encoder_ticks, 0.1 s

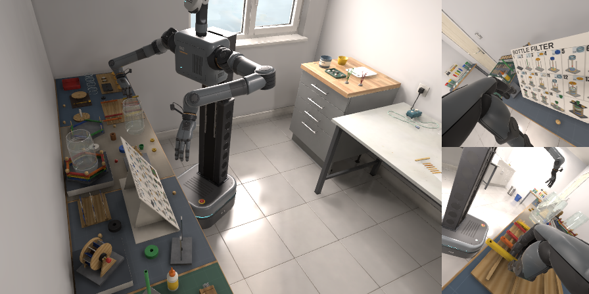R joints -35 54 23 73 110 -90 -120, 161 -578 38, 5 14 -99, 32 93 15, 4, tips 16 37 123, 25 59 125, 6 58 124, -13 42 57. L joints 50 91 -55 111 -122 67 -108, 544 340 272, -1 1 -100, -87 -50 0, 96, tips 17 13 122, 29 -106 123, 6 -107 125, -18 -107 121. Torso joints 771. Base. Camera 1332 1135 1143, -64 -47 -61, -63 78 6
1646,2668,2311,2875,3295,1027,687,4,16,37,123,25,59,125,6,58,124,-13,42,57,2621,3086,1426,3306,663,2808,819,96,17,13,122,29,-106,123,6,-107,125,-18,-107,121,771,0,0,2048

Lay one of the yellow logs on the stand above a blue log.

1589,2684,2368,2963,3322,1023,751,0,23,73,104,23,39,116,6,41,115,-13,41,58,2620,3086,1426,3306,664,2807,819,96,17,13,122,29,-106,123,6,-107,125,-18,-107,121,771,0,0,2048
